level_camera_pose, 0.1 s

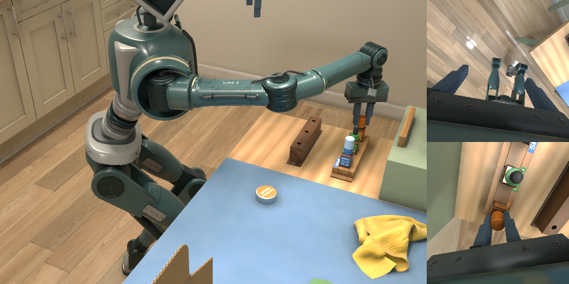R 435 799 1331, 0 100 0, -100 0 -9, 23. L 132 587 1711, 0 100 0, 15 0 -99, 110. Base. Camera 1687, 0 55 84, 100 0 0
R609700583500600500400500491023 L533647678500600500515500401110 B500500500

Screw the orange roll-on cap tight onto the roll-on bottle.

R609700583500600500408500539000
